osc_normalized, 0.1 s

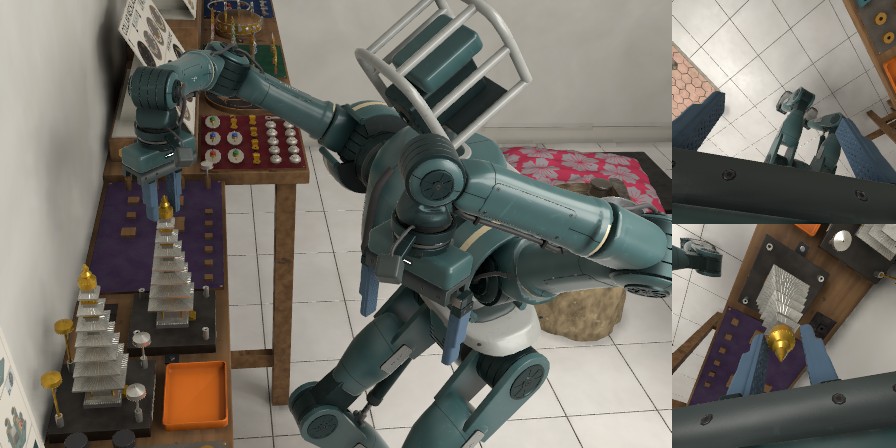R 484 -110 250, 1 0 -100, 91 40 1, 33. L 323 382 337, 2 3 -100, 37 -93 -2, 110. Base. Camera 728 939 923, -40 -74 -55, -90 44 6

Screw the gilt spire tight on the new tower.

[0.000, 0.000, 0.000, 0.004, 0.001, 0.328, 0.41, 0.000, 0.000, 0.000, 0.000, 0.000, 0.000, -1.00, 0.000, 0.000, 0.000]
